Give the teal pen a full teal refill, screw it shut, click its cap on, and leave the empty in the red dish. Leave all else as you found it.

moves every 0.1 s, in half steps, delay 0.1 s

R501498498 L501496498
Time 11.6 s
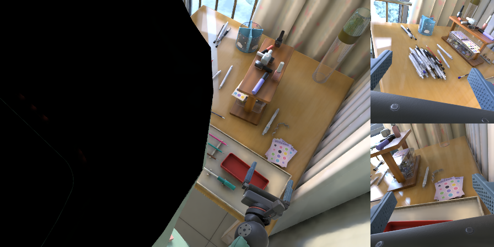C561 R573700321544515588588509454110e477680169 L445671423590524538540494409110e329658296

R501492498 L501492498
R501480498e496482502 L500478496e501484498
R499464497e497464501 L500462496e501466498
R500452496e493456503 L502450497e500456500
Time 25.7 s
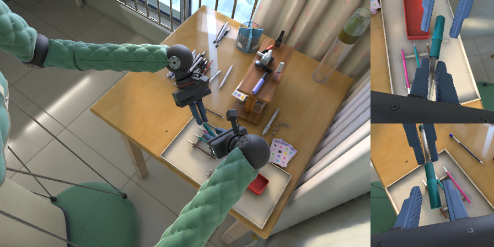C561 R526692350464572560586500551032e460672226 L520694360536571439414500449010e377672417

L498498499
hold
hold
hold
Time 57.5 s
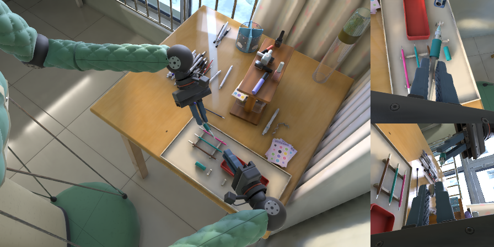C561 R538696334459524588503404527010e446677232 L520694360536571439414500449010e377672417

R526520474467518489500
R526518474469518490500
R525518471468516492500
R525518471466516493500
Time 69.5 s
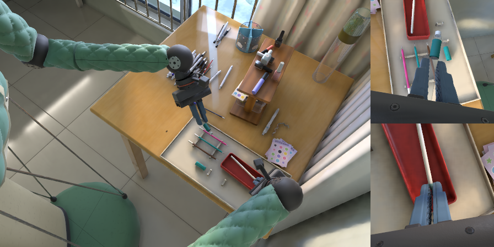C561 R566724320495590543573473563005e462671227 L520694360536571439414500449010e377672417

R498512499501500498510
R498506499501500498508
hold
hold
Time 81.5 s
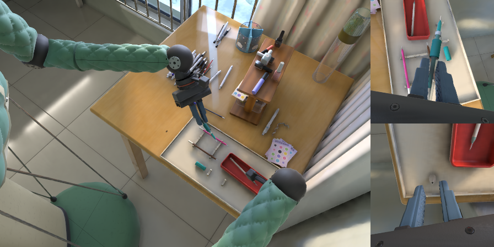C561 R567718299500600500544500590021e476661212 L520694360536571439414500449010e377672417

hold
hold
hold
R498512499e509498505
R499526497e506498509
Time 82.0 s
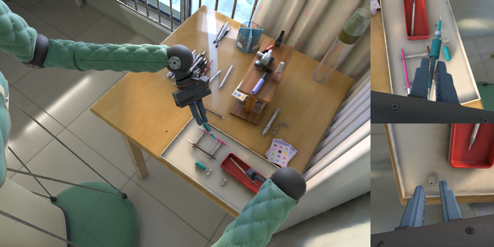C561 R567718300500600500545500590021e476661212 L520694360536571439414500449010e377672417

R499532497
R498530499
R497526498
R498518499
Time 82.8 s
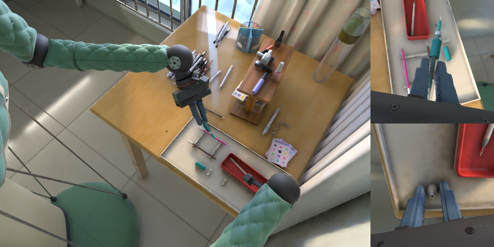C561 R567728299500600500544500590021e475662214 L520694360536571439414500449010e377672417

hold
hold
hold
hold
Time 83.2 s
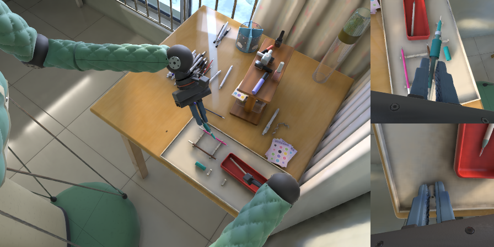C561 R567728299500600500544500590010e475662214 L520694360536571439414500449010e377672417

hold
R498480499
R497462501503500499500
R492448509510496499500
R486442519518492497500
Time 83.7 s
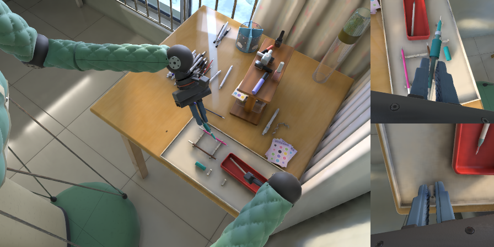C561 R567723300500600502544498590010e474661212 L520694360536571439414500449010e377672417

R480452525526488495500
R477466530533486497500
R476476532534484498500
R476482532533484499500
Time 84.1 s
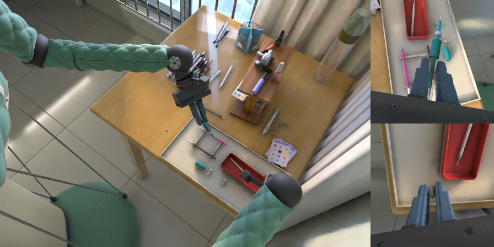C561 R563714306502597523535478591010e468663207 L520694360536571439414500449010e377672417

R474482531533484499500
R474482531533486499500
R474480531534486502500
R473478533536484503500
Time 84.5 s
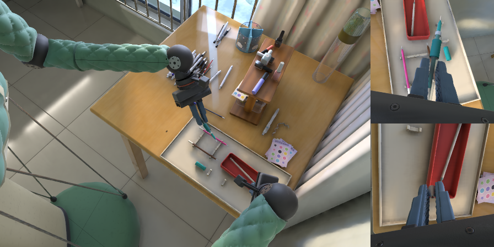C561 R557710313498589546525455586010e462665205 L520694360536571439414500449010e377672417

R471478532534484502500
R469480531535484505500
R471478532534484507500
R472478530534486507500
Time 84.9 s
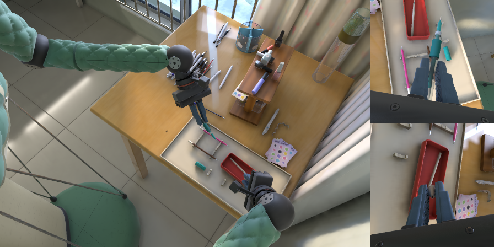C561 R551705321487571569516433572010e457668207 L520694360536571439414500449010e377672417

R472478527534486507500
R471476529532484508500
R471476529531484510500
R472478527531484510500
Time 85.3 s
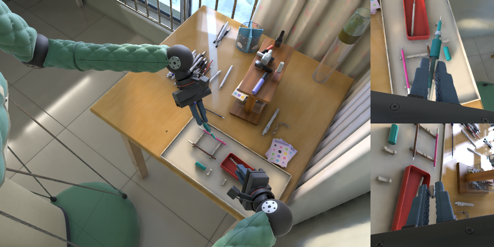C561 R545701326476554581513419557010e454670211 L520694360536571439414500449010e377672417

R470476526531484510500
R469476528532484513500
R471476524531486514500
R471476524529486513500
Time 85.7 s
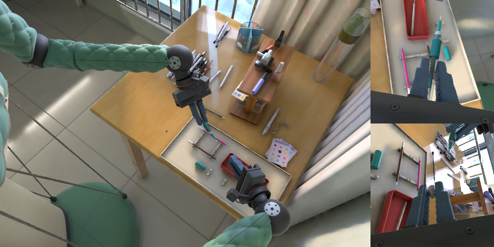C561 R539696333461527588516408535010e452673219 L520694360536571439414500449010e377672417

R471476524529484513500
R470476526528484512500
R472482527520490510500
R476490528512494507500
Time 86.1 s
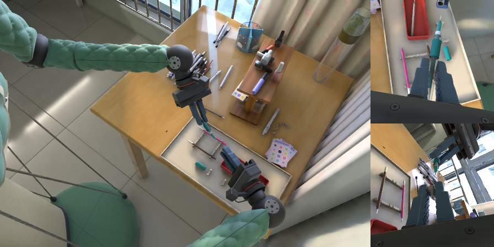C561 R533692338451507587521404520010e451675228 L520694360536571439414500449010e377672417

R478494529
R480498528
R483500525500500500500
R484498523
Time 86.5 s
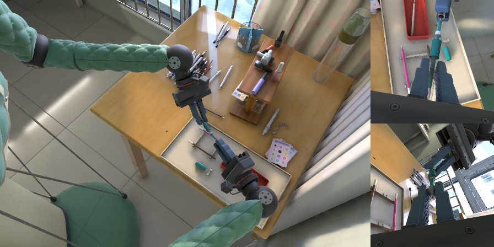C561 R529692344449503586523404517010e450676232 L520694360536571439414500449010e377672417

R490498513
R496498502
hold
hold
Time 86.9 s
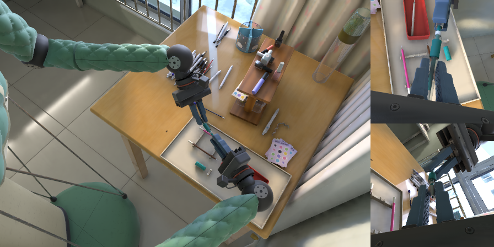C561 R527692347449503586523404517010e449676233 L520694360536571439414500449010e377672417

hold
hold
R498496496
hold
hold
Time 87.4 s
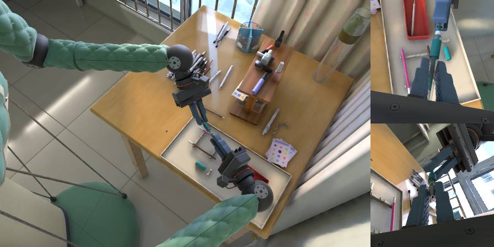C561 R527692347449503586523404517010e449676232 L520694360536571439414500449010e377672417

hold
R500498500
R499498502
R496498507
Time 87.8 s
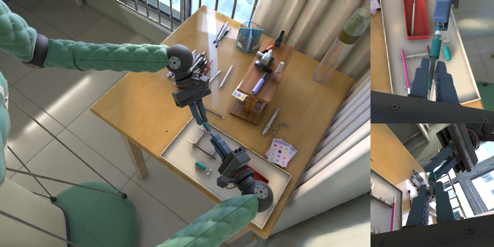C561 R527692347449503586523404517010e449676233 L520694360536571439414500449010e377672417

R492498509
R491498511
R491498511
hold
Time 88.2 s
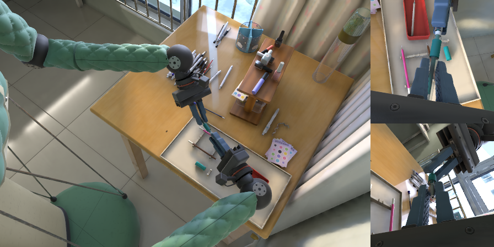C561 R526692349449503586523404517010e448676234 L520694361536571439414500449010e377672417

R496498502502498501500
R498498499
hold
R498496499495500504500
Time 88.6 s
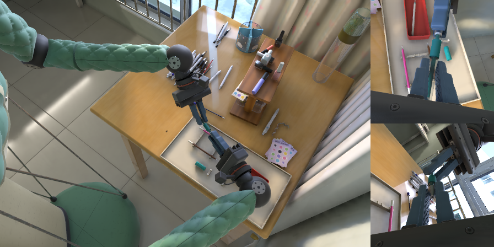C561 R526692350448502586524404516010e449676235 L520694360536571439414500448010e377672417

R498496499478502536500
R498496499457502570500
R498498499450502582500
R498498499449502583500
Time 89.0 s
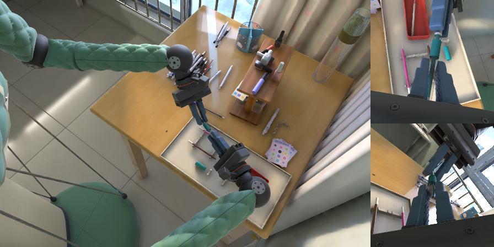C561 R526692350448502586555425536010e450676232 L520694361536571439414500449010e377672417

R498498499450502585500
R498496499448502588500
R498496499448502585500
R498496499448502585500
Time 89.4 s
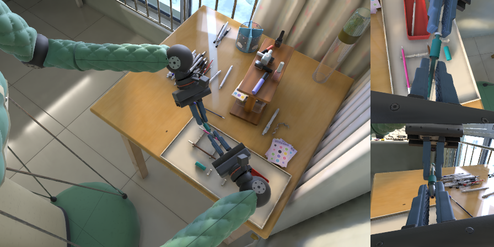C561 R526692350448502586585491552010e454674228 L520694360536571439414500449010e377672417

R498498499449502583500
R498498499448502585500
R498498499448502585500
R498498499449504586500
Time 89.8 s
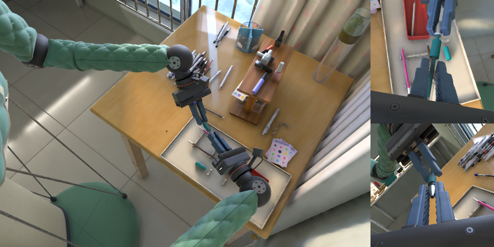C561 R526692350448502585562570535010e457672224 L520694360536571439414500449010e377672417

R498498499449504583500
R498496499451502580500
R498496499470500549500
R498498499490500517500
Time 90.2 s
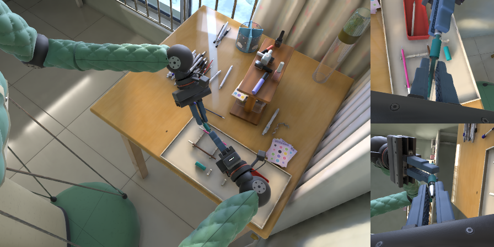C561 R526692350448503586517598507010e461670220 L520694360536571439414500449010e377672417

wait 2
R498496499500500500500
hold
R498498499500500500510
R498498499500500500507
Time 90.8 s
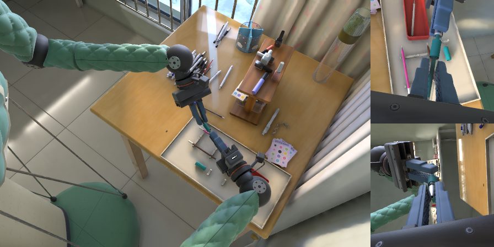C561 R526692350448503586514599505010e461670220 L520694360536571439414500449010e377672417

hold
hold
R498496499513500480500
R498496499536498442500
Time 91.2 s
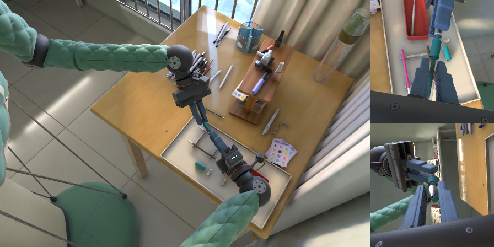C561 R526692350449503586521597509017e460670220 L520694360536571439414500449010e377672417

R498498499551498417500
R498498499555498410500
R497498501557498408500
R497498498555496407500
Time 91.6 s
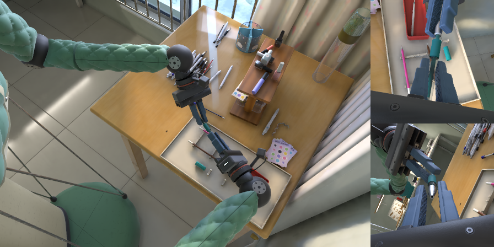C561 R526692350449502586573553543017e456673225 L520694360536571439414500449010e377672417

R499498497556496405500
R498498499558498406500
R498498499557498408500
R498496499555498407500
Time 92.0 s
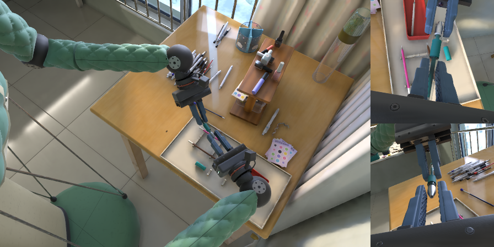C561 R526692350449502586584482551017e452675230 L520694360536571439414500449010e377672417

R497496501555498407500
R498498499555498407500
R498498499557496408500
R498496499555496410500
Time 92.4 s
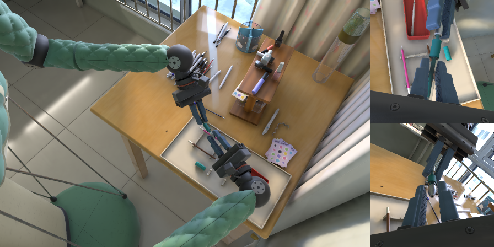C561 R526692350449502586545416529017e449676234 L520694360536571439414500449010e377672417

R498496499555498407500
R497498498555498407500
R498498496555496407500
R498498499557496408500
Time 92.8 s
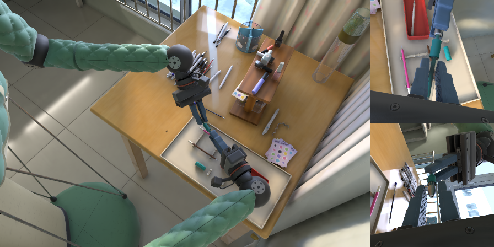C561 R526692350449502586477403489017e447677238 L520694360536571439414500449010e377672417

R498498499557498408500
R498498499555498407500
R498496499556498405500
R499496497555498410500
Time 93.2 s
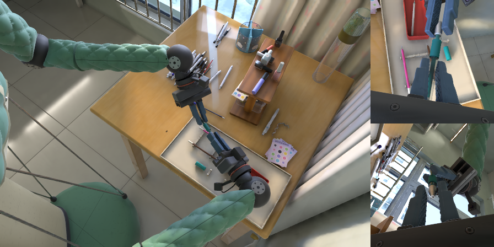C561 R526692350448502586420463453017e445678241 L520694360536571439414500449010e377672417

R499498497558498406500
R499498497555498407500
R498498499555498407500
R498496499554498409500
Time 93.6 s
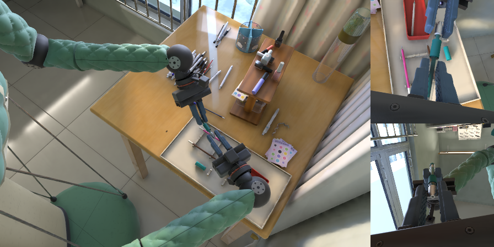C561 R526692350449502586423544453017e443679243 L520694360536571439414500449010e377672417

R498496499555496407500
R499496497557496408500
R499498497545498427500
R497498498522500464500
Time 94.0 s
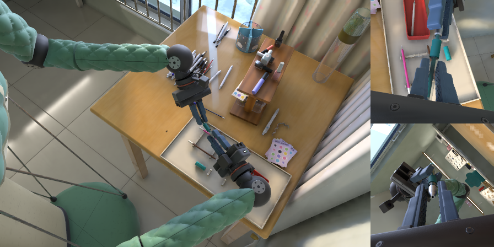C561 R526692350448502585467591477017e442679245 L520694360536571439414500449010e377672417

hold
hold
R499498497500500500482
hold
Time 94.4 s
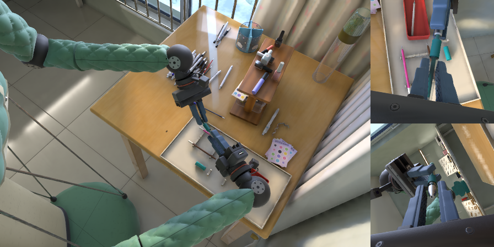C561 R526692350448502586475595482017e442679245 L520694360536571439414500449010e377672417

hold
hold
R498496499486500522500
R498496499463502560500
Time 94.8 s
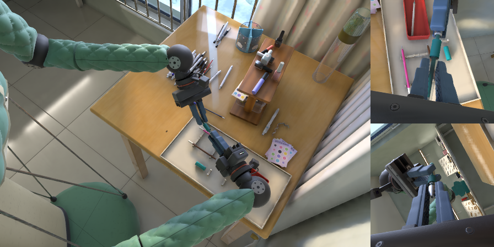C561 R526692350448502586468592478010e442679245 L520694361536571439414500449010e377672417

R499498497450502585500
R499498497446502591500
R499496497445502590500
R499496497445504590500
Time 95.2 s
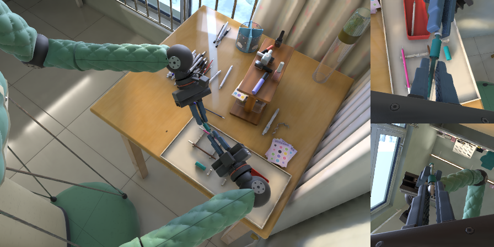C561 R526692350448502586418528450010e444678243 L520694360536571439414500449010e377672417

R499498497444504595500
R498498499446502591500
R498496499445502590500
R499496497443502592500
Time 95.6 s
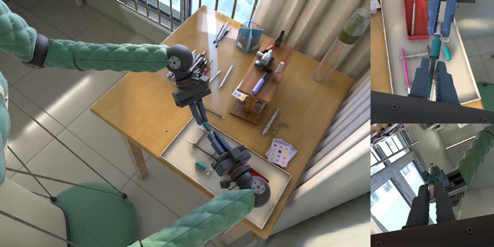C561 R526692350448503586426448457010e445678240 L520694361536571439414500449010e377672417

R499498497445502593500
R499498497445504593500
R499498497443504592500
R499498497443502592500
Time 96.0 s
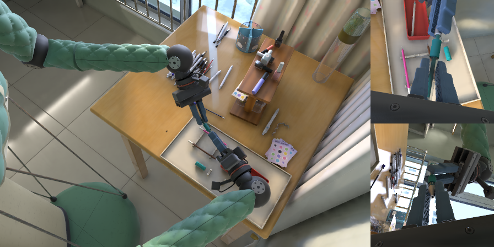C561 R526692350449502586474404487010e447677237 L520694360536571439414500449010e377672417

R499498497446502591500
R499498497444502595500
R499496497443502592500
R498496499445502590500
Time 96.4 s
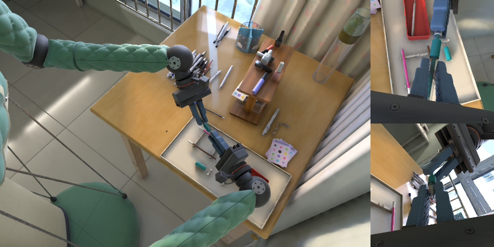C561 R526692350448502586550420532010e450676233 L520694360536571439414500449010e377672417

R499498497443502592500
R499498497443502592500
R499498497443504592500
R499498497443504592500
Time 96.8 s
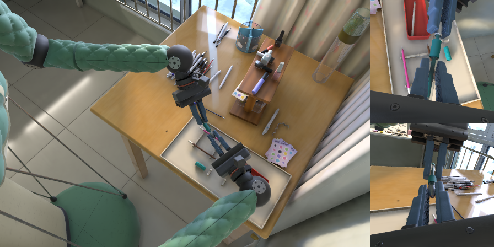C561 R526692350449503586585489551010e453675229 L520694360536571439414500449010e377672417

R499496497445502593500
R498496499445502593500
R499498497445502590500
R499498497443502592500
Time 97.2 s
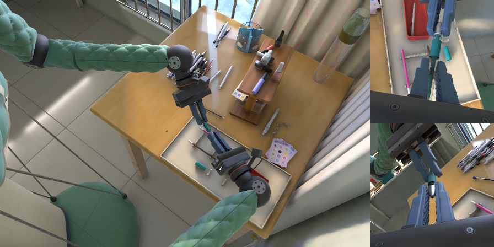C561 R526692350448502585570559541010e457673225 L520694360536571439414500449010e377672417

R499498497443504592500
R498498496445504590500
R499496497459502571500
R498496499479500534500
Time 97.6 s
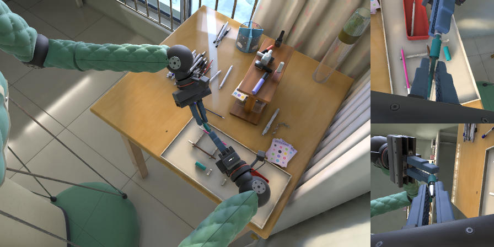C561 R526692350448502586515599506010e460670220 L520694360536571439414500449010e377672417

hold
R498498499500500500500
hold
R499498497500500500510
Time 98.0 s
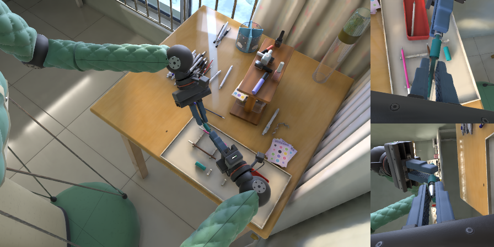C561 R526692350448502586514599506010e461670220 L520694360536571439414500449010e377672417

R499496497500500500508
hold
R498498499
R497498501514500478500
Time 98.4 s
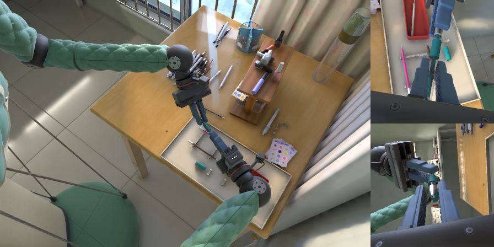C561 R526692350448502586516598507018e461670220 L520694360536571439414500449010e377672417

R498498499537498440500
R498496499551498417500
R498496499554498409500
R497498501556498405500
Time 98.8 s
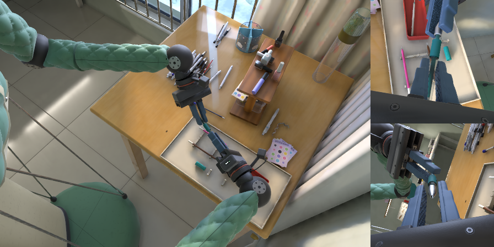C561 R526692350449503586569561539018e457672224 L520694360536571439414500449010e377672417

R497498498557496408500
R499498497557496408500
R498498499556498405500
R498498499554498409500
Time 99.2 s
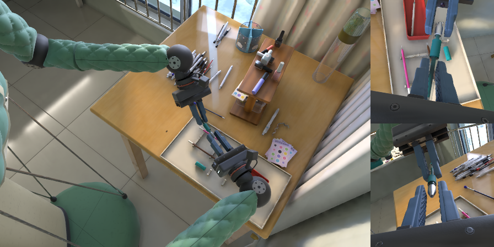C561 R526692350449502586585492551018e453674229 L520694360536571439414500449010e377672417

R498496499555498410500
R497496501558496406500
R498498499555496407500
R498496499554498409500
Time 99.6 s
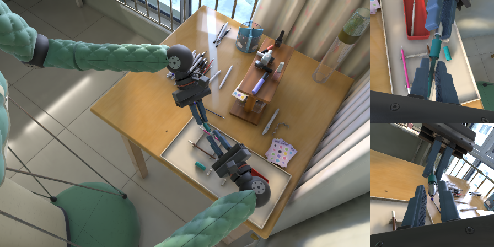C561 R526692350448502586552422534018e450676233 L520694360536571439414500449010e377672417

R498498499557498408500
R499498497557496408500
R498498499555496407500
R498498499555498407500
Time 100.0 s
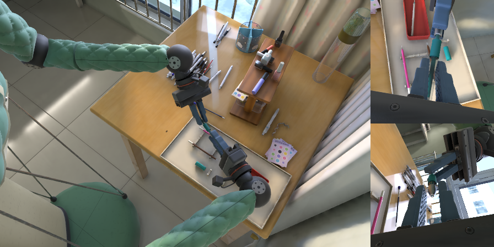C561 R526692350448503586476404488018e447677237 L520694360536571439414500449010e377672417

R498496499557498408500
R497496498555498410500
R497498498554498409500
R498498499556498405500
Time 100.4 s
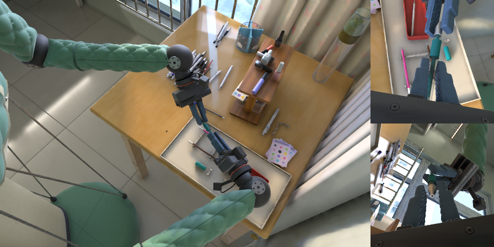C561 R526692350449502586423454455018e445678240 L520694360536571439414500449010e377672417

R499496497558496406500
R499498497555496407500
R499498497555498407500
R498498499558498406500
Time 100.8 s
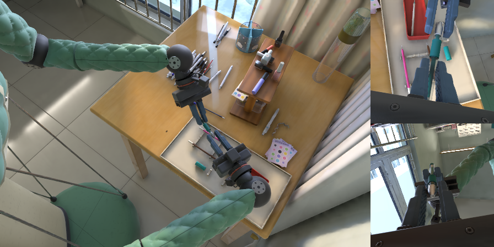C561 R526692350448502586420534451018e444678243 L520694360536571439414500449010e377672417

R498496499557498408500
R498496499558498406500
R499498497554498409500
R499498497542498427500
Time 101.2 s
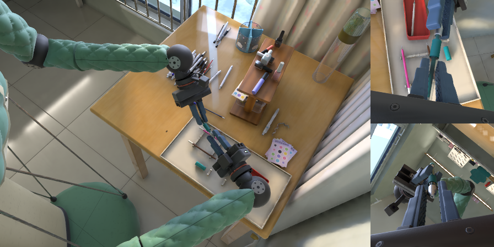C561 R526692350449502586460588474018e442679245 L520694360536571439414500449010e377672417

R498496499522498464500
R498496499
hold
R498498496499500502482
